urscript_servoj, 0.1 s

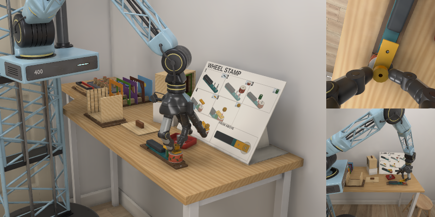R joints 9 51 25 96 -30 41 -64, 760 98 75, -1 0 -100, -8 100 0, 23, tips 0 -24 175, 30 113 167, 0 22 177, -30 117 164. Torso joints 610. Base. Camera 1678 -856 609, -68 67 -30, 70 71 0
servoj([0.1646, 0.8822, 0.4335, 1.6676, -0.5196, 0.7151, -1.1160])
rq_move(216)
set_thumb([0.000, -0.024, 0.175])
set_index([0.030, 0.113, 0.167])
set_middle([0.000, 0.022, 0.177])
set_ring([-0.030, 0.117, 0.164])
set_torso([0.610])
set_base([0.000, 0.000, 0.0000])

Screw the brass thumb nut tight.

servoj([0.0979, 0.8583, 0.3344, 1.6722, -0.3984, 0.6772, -0.7775])
rq_move(242)
set_thumb([0.000, -0.018, 0.173])
set_index([0.030, 0.109, 0.169])
set_middle([0.000, 0.013, 0.174])
set_ring([-0.030, 0.110, 0.169])
set_base([0.000, 0.000, 0.0001])
